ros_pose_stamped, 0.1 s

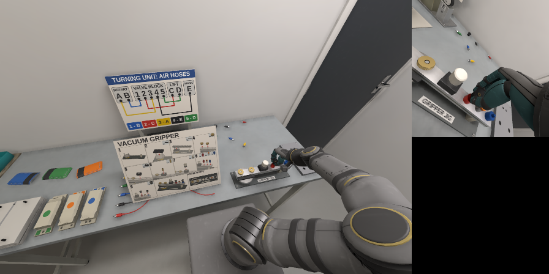R 311 -262 958, 3 -1 -100, 100 -6 3, 9, tips 13 26 104, 18 48 106, 3 48 106. Base. Camera 17 141 1518, 68 -15 -72, -21 -98 0
pose: {position: {x: 0.3110, y: -0.2618, z: 0.9583}, orientation: {x: 0.728, y: 0.685, z: 0.007, w: 0.015}}
gripper: {position: 0.0089}
thumb: {thumb_x: 0.0128, thumb_y: 0.0262, thumb_z: 0.1044}
index: {index_x: 0.0184, index_y: 0.0478, index_z: 0.1058}
middle: {middle_x: 0.0027, middle_y: 0.0475, middle_z: 0.1057}
base: {forward: 0.0000, left: 0.0000, turn_left: 0.000}

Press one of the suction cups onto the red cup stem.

pose: {position: {x: 0.3111, y: -0.2620, z: 0.9556}, orientation: {x: 0.728, y: 0.685, z: 0.007, w: 0.015}}
gripper: {position: 0.0000}
thumb: {thumb_x: 0.0140, thumb_y: 0.0410, thumb_z: 0.0995}
index: {index_x: 0.0170, index_y: 0.0368, index_z: 0.1019}
middle: {middle_x: 0.0036, middle_y: 0.0435, middle_z: 0.1042}
base: {forward: 0.0000, left: 0.0001, turn_left: 0.000}
